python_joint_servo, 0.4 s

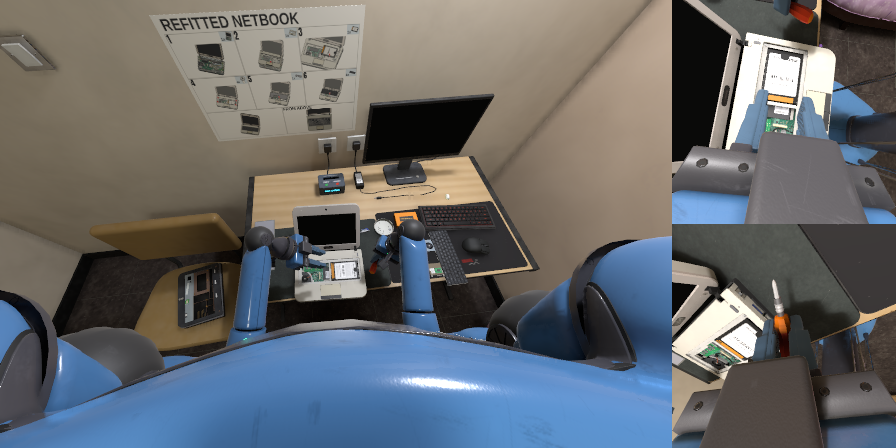R joints 6 -8 109 18 -103 28, 383 -179 820, -1 30 -95, -50 -83 -26, 15. L joints -8 -9 117 43 -99 -72, 371 23 905, -1 -68 -73, -100 1 0, 34. Torso joints 705. Base. Head -5 60. Camera 96 -5 1614, 49 -4 -87, -8 -100 0
right.servo_j([0.102, -0.137, 1.910, 0.314, -1.801, 0.486])
right.gripper.move(0.015)
left.servo_j([-0.138, -0.148, 2.038, 0.750, -1.722, -1.263])
left.gripper.move(0.034)
torso.move(0.705)
base.move(0.000, 0.000, 0.000)
head.move(-0.081, 1.051)

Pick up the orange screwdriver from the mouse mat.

right.servo_j([0.033, -0.161, 1.906, 0.543, -1.738, 1.073])
right.gripper.move(0.000)
